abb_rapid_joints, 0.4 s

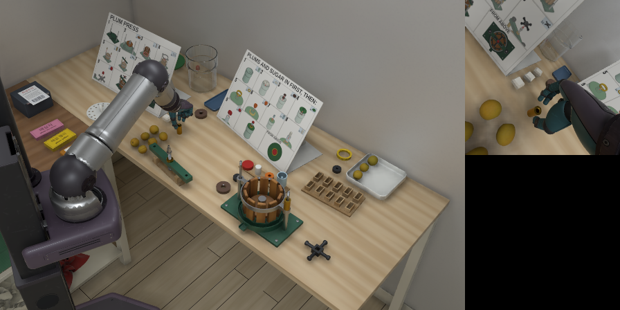R joints -32 71 23 71 92 -15 -109, 518 492 55, 0 0 -100, 72 70 1, 34, tips 15 23 124, 23 71 125, 6 71 125, -10 40 66, -21 39 60. Torso joints 747. Base. Camera 7 -1048 1391, 32 66 -68, 90 -43 1
MoveAbsJ [-32.4,71.4,23.4,70.6,92.1,-15.1,-109.0], vmax, fine, tool0;
g_MoveTo 33.9;
Set_thumb [15.1,22.5,124.5];
Set_index [23.5,71.5,125.1];
Set_middle [5.8,71.5,124.9];
Set_ring [-9.8,40.2,66.0];
Set_little [-21.4,38.6,59.8];
Set_torso [746.6];
Set_base [0.0,0.0,0.0];

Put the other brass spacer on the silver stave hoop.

MoveAbsJ [-33.5,73.8,21.6,69.0,88.9,-13.8,-105.1], vmax, fine, tool0;
Set_thumb [15.0,22.6,124.5];
Set_index [23.4,71.9,125.0];
Set_middle [5.8,72.3,124.9];
Set_ring [-9.8,40.2,65.7];
Set_little [-21.0,39.1,59.5];
Set_base [0.1,0.0,0.0];
